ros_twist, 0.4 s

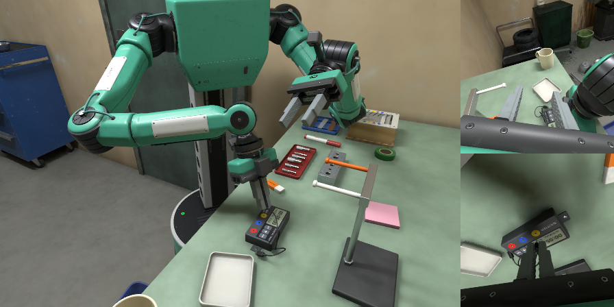R 639 -77 66, 37 12 -92, -29 96 1, 6. L 656 -20 277, 50 -76 -42, -86 -38 -34, 45. Camera 1112 -306 512, -82 26 -51, 32 95 -3

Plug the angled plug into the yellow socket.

right_twist: {linear: {x: 0.000, y: 0.001, z: -0.025}, angular: {x: 0.00, y: 0.00, z: 0.00}}
right_gripper: {position: 0.000}
left_twist: {linear: {x: 0.000, y: 0.000, z: 0.000}, angular: {x: 0.00, y: 0.00, z: 0.00}}
left_gripper: {position: 0.045}
